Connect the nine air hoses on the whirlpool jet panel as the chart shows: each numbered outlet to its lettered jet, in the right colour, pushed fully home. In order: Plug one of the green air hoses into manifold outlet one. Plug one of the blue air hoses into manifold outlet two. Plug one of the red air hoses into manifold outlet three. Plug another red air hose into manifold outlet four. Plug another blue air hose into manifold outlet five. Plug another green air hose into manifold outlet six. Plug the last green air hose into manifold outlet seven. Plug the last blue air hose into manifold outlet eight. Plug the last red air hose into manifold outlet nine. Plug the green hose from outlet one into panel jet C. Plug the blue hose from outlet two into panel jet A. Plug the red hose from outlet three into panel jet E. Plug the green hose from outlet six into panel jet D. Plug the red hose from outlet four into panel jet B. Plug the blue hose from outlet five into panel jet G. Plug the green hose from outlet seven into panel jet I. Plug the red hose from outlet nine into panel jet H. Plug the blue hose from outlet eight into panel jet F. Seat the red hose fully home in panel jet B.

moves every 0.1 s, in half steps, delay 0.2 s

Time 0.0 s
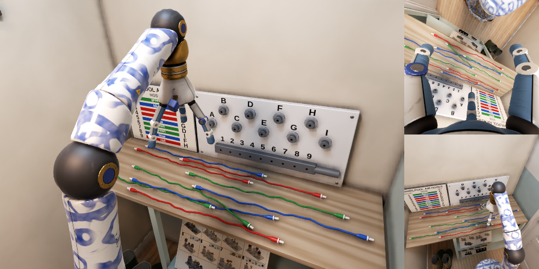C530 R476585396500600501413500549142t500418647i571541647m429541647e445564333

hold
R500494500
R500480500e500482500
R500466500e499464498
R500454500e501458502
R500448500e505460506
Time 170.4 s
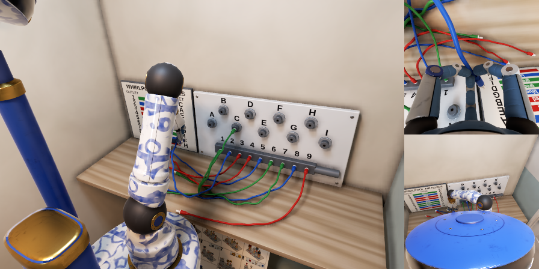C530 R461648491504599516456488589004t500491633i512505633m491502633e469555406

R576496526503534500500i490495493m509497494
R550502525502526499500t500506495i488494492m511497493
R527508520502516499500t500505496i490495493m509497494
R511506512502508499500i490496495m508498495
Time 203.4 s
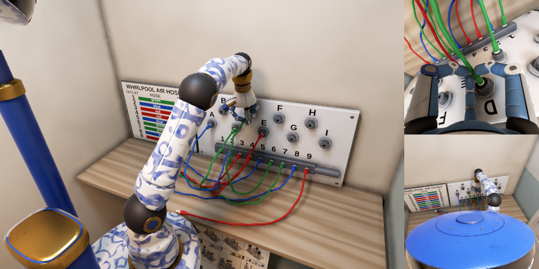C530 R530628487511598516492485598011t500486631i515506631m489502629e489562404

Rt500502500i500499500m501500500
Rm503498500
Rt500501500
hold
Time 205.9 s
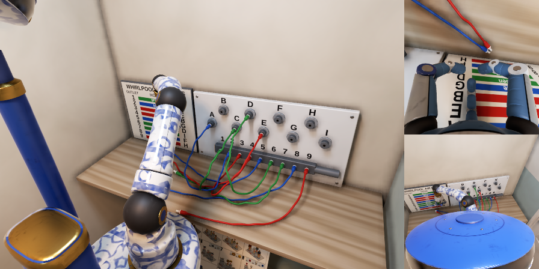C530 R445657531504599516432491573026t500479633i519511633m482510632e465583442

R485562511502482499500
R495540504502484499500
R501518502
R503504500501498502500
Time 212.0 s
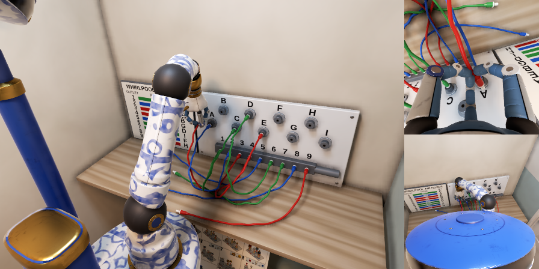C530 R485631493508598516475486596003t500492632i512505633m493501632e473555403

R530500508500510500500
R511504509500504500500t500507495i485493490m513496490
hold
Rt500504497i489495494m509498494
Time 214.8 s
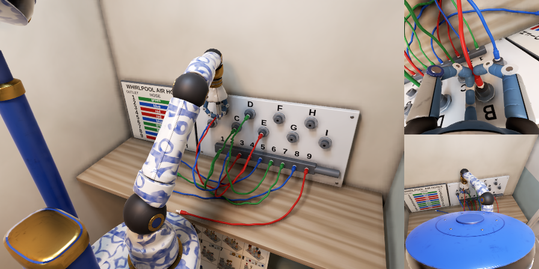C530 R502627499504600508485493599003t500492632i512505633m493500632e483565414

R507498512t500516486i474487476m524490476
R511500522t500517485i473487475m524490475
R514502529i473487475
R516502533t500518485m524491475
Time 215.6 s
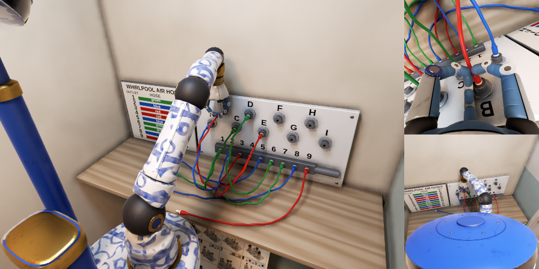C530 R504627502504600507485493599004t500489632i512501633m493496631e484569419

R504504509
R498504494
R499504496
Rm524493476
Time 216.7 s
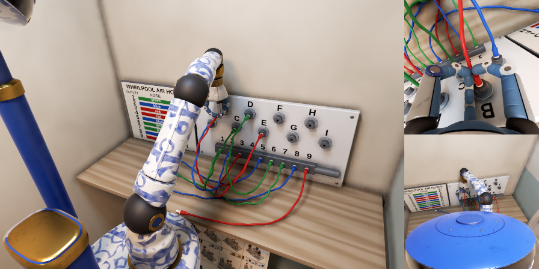C530 R503627501504600508485493599003t500490632i512503633m493498632e484567417

Rt500489502i506509501m486512504
Rt500496501m490511504
Ri501501500m497505501
Rt500501500m499504501
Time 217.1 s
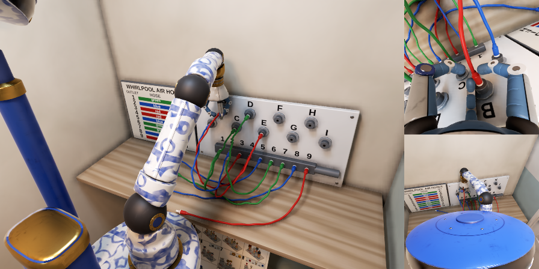C530 R504628501504600508485493599026t500478633i518511632m481509632e484567417

hold
Rm500503501
Rm501502501
hold
R500498500
R494490495m501502500
R483482487498496501500m501502500
R456482477500488500500
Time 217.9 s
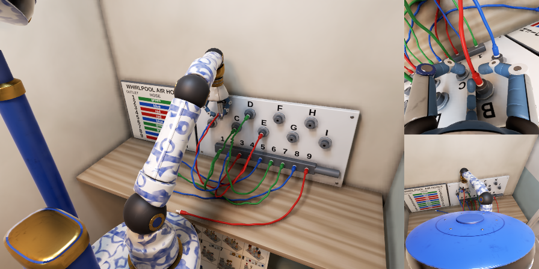C530 R504627501504600508485493599027t500479633i519511632m481511633e484567417

R431490473502480499500m503501499
R411510486502472499500m502499499
R404532503500470500500m501498499
R406550524500468500500
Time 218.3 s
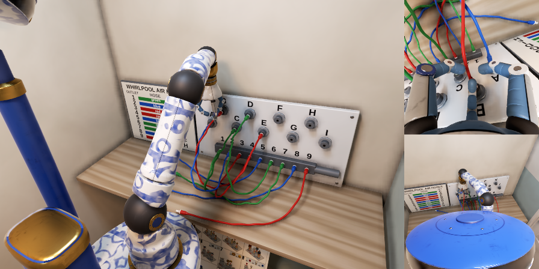C530 R495624497504600509476492597028t500479633i519511632m481513633e480561411

R410558536503468500500
R415560547503468500500e500528547
R424562555504468499500
R430566563504466499500
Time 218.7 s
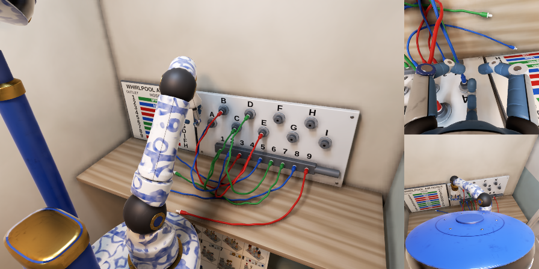C530 R473634501502599510454492588027t500479633i519511632m482511632e475561414

R433564568503466498500
R440566574503468498500
R447568576506470498500
R451568578506468498500
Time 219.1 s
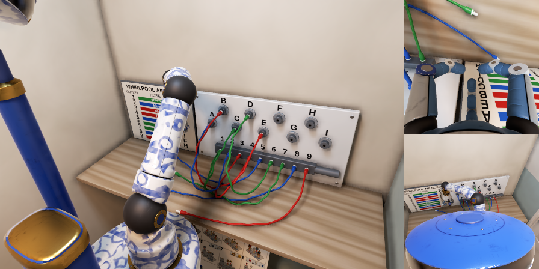C530 R457649515501599512432491573026t500479633i519511632m482511632e474572429

R457568576506468498500
R467568566508468497500
R481560551506470495500
R491544531505478496500
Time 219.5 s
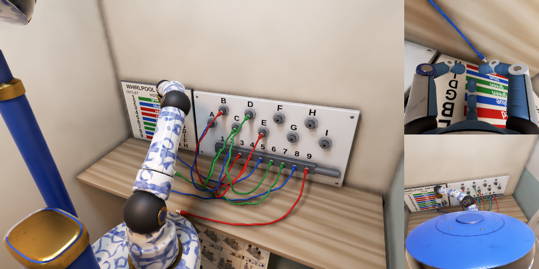C530 R446664532499599514417491555026t500479633i519511632m482511632e467589445

R500532520504488499500m497500501
R505518511m495500501
Rm494500501
R509504506496502501500m493499501
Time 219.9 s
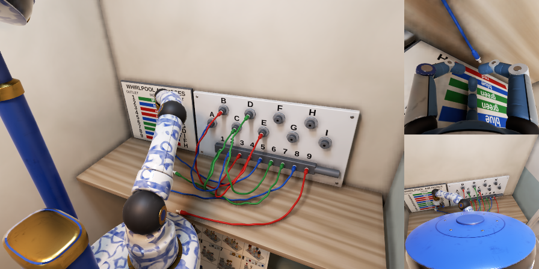C530 R441674539498598518408491538024t500479633i519511632m486511632e463598450

Rm493499501
Rm492499502
R509504506t500503500i498499500m496498501
R514516502496500501500t500502499i498499499m500498500
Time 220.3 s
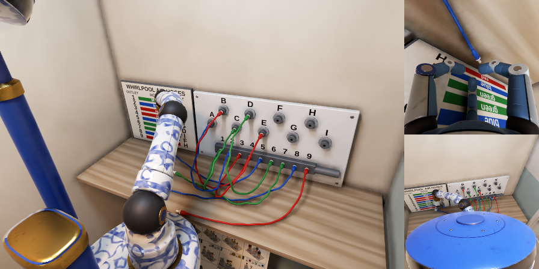C530 R441674539498598519408491537025t500479633i519511632m485511632e464598450

R518532497496494501500t500505498i494496497m505495497
R520552493494490502500t500507496i490494494m510493494
R516566491496488501500t500507496
R509568491497490500500t500497502i503502503m494503503e516534508
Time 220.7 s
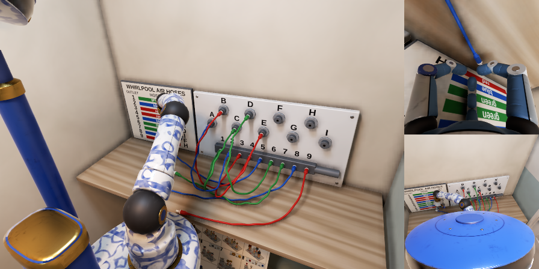C530 R443679539497598519406491533017t500483631i515509631m488508631e465599450

R504558495m491505505
R503540498m492504505
R502524499500500500500
R500512497
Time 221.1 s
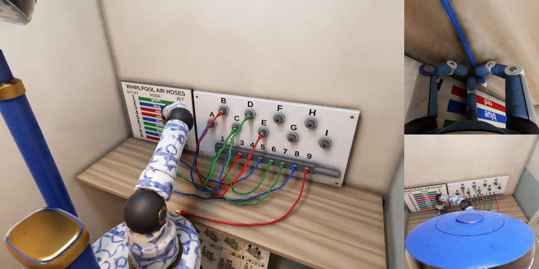C530 R445693537496598517404492528018t500482632i514508631m486508632e468606452

Ri504501504
R501506502t500506500i500499504m505497500
hold
hold
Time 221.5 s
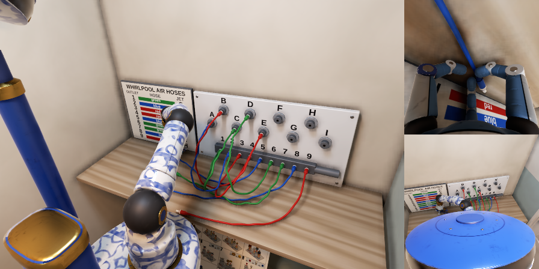C530 R444695537496598517404492527018t500481633i512508629m484509633e468607452

R504506502500500500500t500504500i505502504m505497500
Rt500504500m505498500
Rt500504500m505498499
Rt500505500m505497499
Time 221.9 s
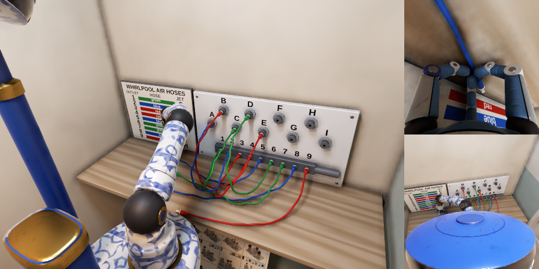C530 R444694537496598517404491527008t500488633i512507629m490505633e468607452

Rt500505500m505497500
Rt500505500
Rt500506499m505496499
R502508499t500507499m505496499
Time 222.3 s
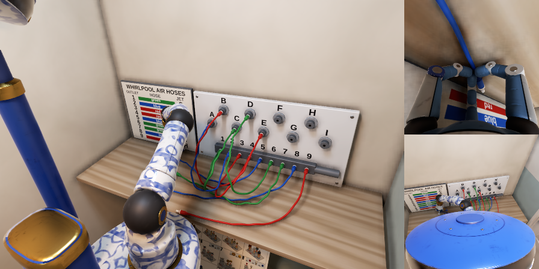C530 R445694537496598517404491527003t500493634i513508629m494504634e468607452

Rt500503497i501500502m503496497
Rt500507495i497497500m508493493
Rt500510491i492494496m513490488
Rt500513490i489493494m516489486
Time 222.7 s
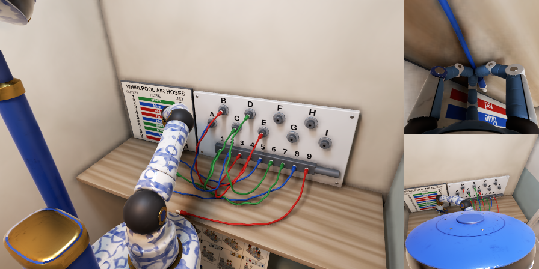C530 R445694537496598517404491527003t500494635i513508630m495505634e468607452

hold
hold
R503488498
R502466493m515488486
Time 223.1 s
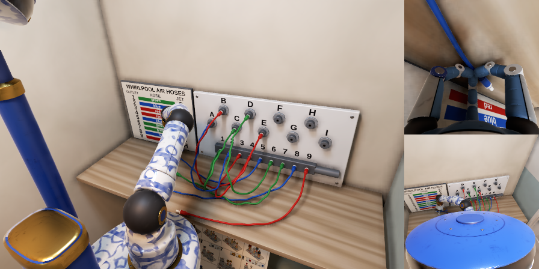C530 R444695537496598517404491527000t500496633i512507629m496505634e468607452

R497438480500506500500t500511491
R496418464498512501500i492496495m515487486
R496414446498514501500
R494418435498514501500t500510491m514488486
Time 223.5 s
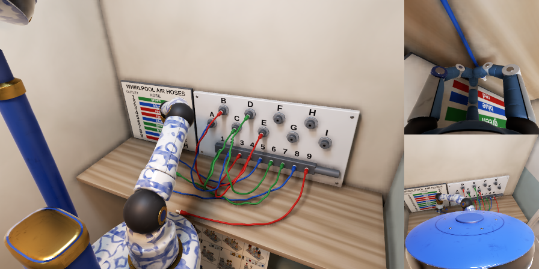C530 R444687535496598517405491529000t500496633i510505629m497506633e469601450

R495422422498516501500i491496494
R498430415497516502500e515418432
R501436410496516501500t500506495i496499498m509491491e511426427
R505440405496516501500t500502498i501502501m503495496
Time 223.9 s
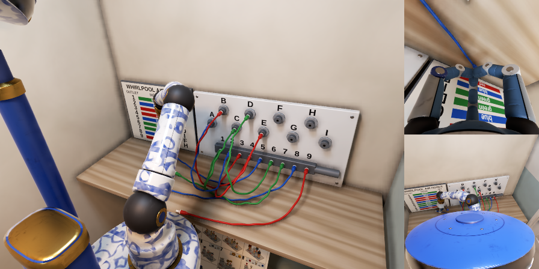C530 R443667519498598518409490541000t500496633i510504629m497506633e472581438

R508446402497516502500t500501498i502502502m502496497
R513450402497516502500t500501498
R518452403497516502500t500501498m502497497
R523454402497516502500
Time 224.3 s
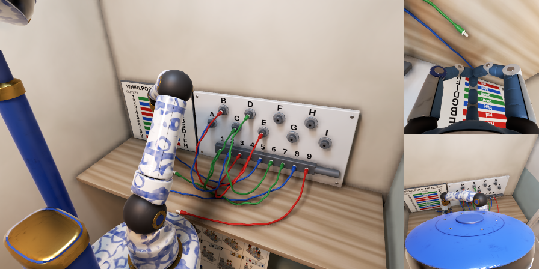C530 R444655498499598518415490552001t500495633i511506630m496506633e473564420

R529458400496518501500
R534462401496518501500
R539466405497516502500t500501499
R548470406497516502500
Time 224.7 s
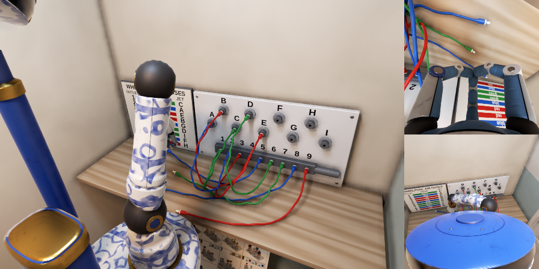C530 R449646479500598517421489561001t500494632i512506631m496506633e465551396

R557474412496516501500
R563474417498516501500m502498498
R572476423498516501500
R579480428498516501500
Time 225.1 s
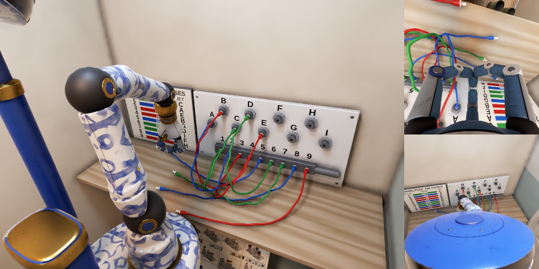C530 R461639456501599516431489571001t500494632i512506631m496506633e436547377

R587486439498516501500
R596490448497516500500t500501499
R603494457497516500500
R604496469497516500500
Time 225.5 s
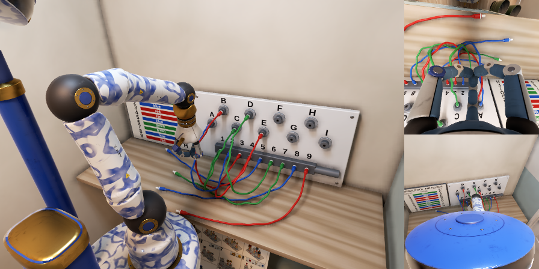C530 R479635442502599517440488579001t500494632i512506631m496506633e428548371

R608500478499518498500
R611504489499518498500
R609506497500516500500
R611508506500516500500
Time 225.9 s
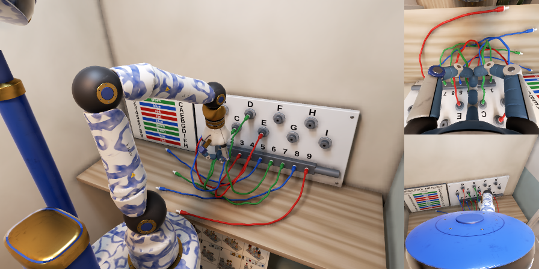C530 R503635436503599516450488586002t500494632i512506631m496506633e440546375

R609512514499516498500t500501499
R607514521500516497500
R604516528500518497500e601524516
R601518533500518497500
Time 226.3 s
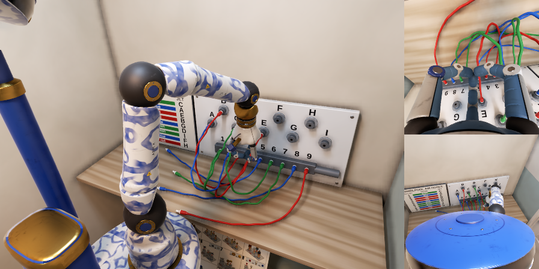C530 R527637438504599515461488591002t500494632i512506631m496506632e462547380

R601522540502516499500
R597524545502516499500
R588524550502516499500
R575524549502516496500
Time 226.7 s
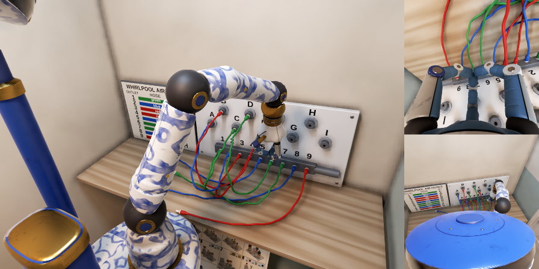C530 R549641445505599514473488595002t500493632i512506631m496506632e484554385

R553522538502512496500
R529514526500506497500
R514506512m501499498
hold
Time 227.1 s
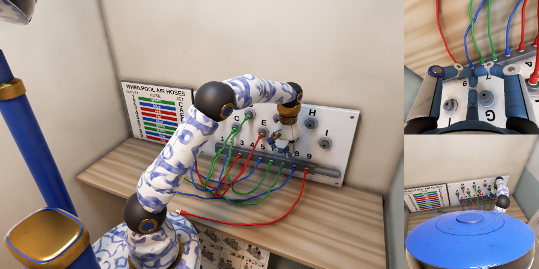C530 R563646454506599514482487598002t500493632i512506631m496506632e498565393

R500500500502500499500
hold
R498498501t500490501i499500502m492504501
R492486496t500485501i504503502m487507501
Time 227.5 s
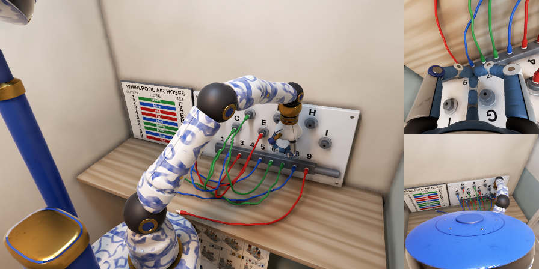C530 R564647455507599514483487598002t500494632i512506631m496506632e500566394

R483470490500498500500t500484500i507504501m486507501
R460450489500492500500t500491500
R436436494500486500500t500497500i504502500m495501500
R415432505499484498500m499499500
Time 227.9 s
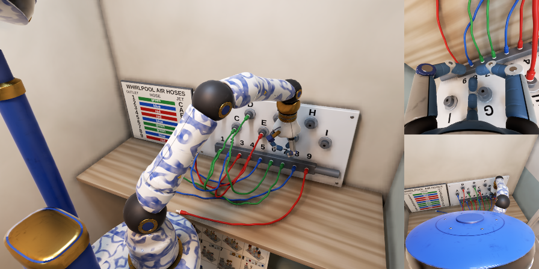C530 R561642454507599515481487597024t500478633i516509633m484512633e497564393

R400436519497482500500t500501500
R392444532498480501500
R390454543498480501500t500501500
R389466551498480501500m500499500
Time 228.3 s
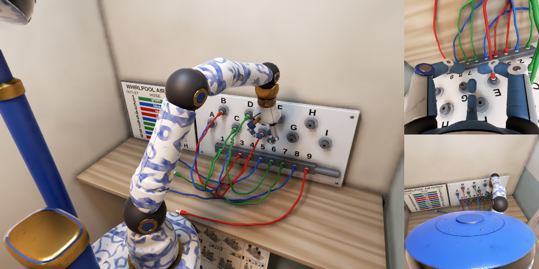C530 R544629456507599515471488595028t500477633i518510633m481512633e483555389

R389474559500480500500
R390484563500482500500t500501500
R393492568498482501500
R397502573498480501500
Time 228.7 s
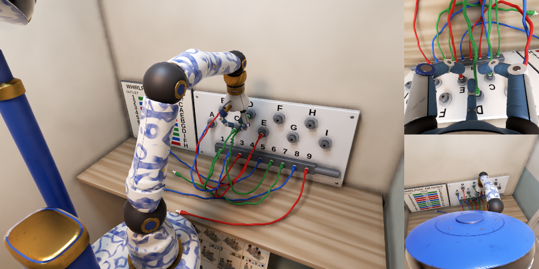C530 R517621468506599516455489589027t500478633i518510633m481511633e471550389

R399508576500480500500
R402516576502480499500
R405522580503480500500
R408528582501482502500
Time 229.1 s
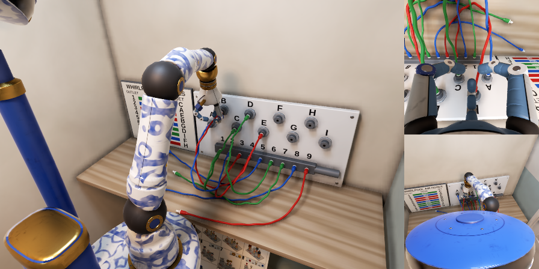C530 R496621482504599515444490582026t500479633i518510633m481511633e469551396

R410536583500482500500
R416544581502480499500e507540574
R419550582503480498500
R425556580504482499500
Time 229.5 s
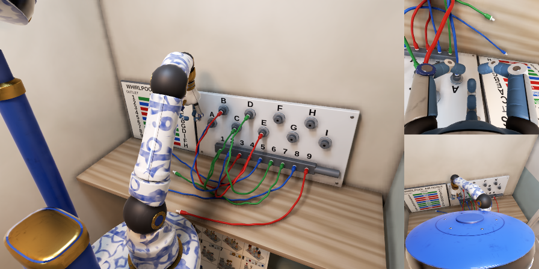C530 R473629503502599515431490572026t500479633i518510633m481511633e471557410

R425564580503480500500
R432572579502480499500
R439580576503482498500
R445590570504482499500
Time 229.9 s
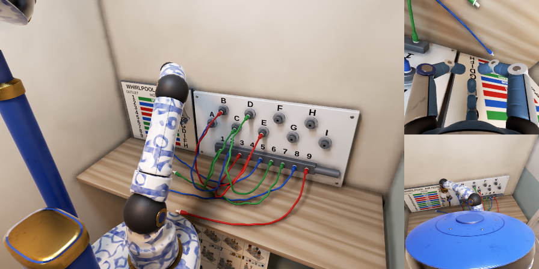C530 R457640518500599516422490562026t500479633i518510633m481511633e469569428

R453596561504480499500
R468594548503480498500
R480586534503482498500
R490564520504484499500
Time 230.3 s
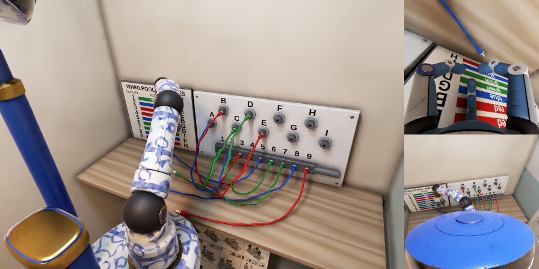C530 R444662535499599516413491549026t500479633i518510633m481511633e462587445

R500542510503488500500
R505522504500494500500m499499500
R506508501
R506502501
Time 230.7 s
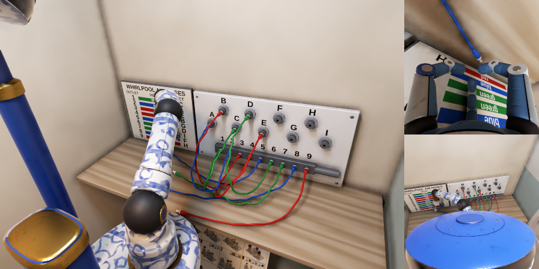C530 R441674538498598518408491539026t500479633i518510633m483511632e460596450

Rm498499501
R506502501
R509512496498500501500
R512528489498498501500
R512548486
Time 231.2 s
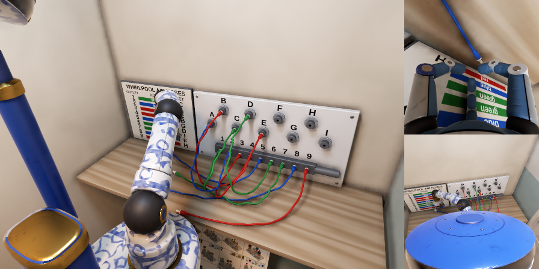C530 R441675538498598518408491538026t500479633i518510633m482511633e460596450

R509562486500498500500
R507564490500498500500m501501500
R505558494500498500500
R502542499
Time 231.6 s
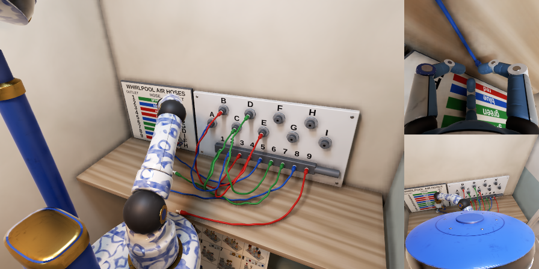C530 R443685536498598517407491537026t500479633i518510633m481510633e463598450

R500524500
R500510500
hold
hold
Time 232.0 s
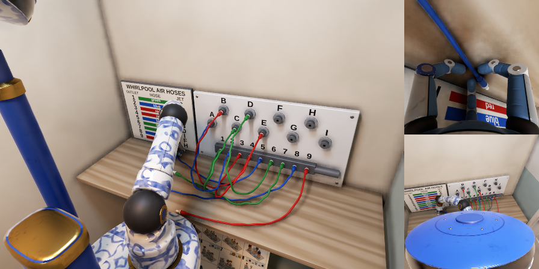C530 R443695536498598517407491536026t500479632i518510632m482511633e463602452

Rt500504500i496498500m505497499
hold
Rt500504501
Rt500503501i497498501m504497500
Rt500503501i497498501m504498501
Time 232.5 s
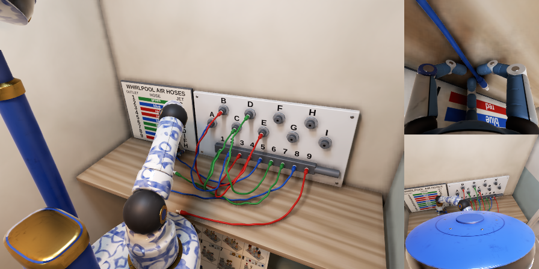C530 R443695535498598517407491536021t500481632i516510632m484509633e463602452

Rt500503500i496498500m504498500
Rt500504500i496497500m504497500
R502502499t500504500m505497499
Rt500505500i496497500m503498499
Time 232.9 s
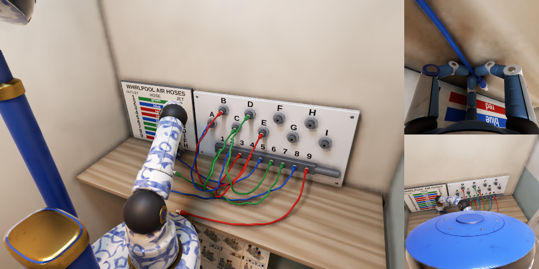C530 R443695535498598517407491536012t500486632i512507632m489507633e463602452

Rt500502498i497498498m504497497
Rt500506496i491495494m510494493
Rt500510493i486492490m515491489
Rt500511493i485492489m516491488
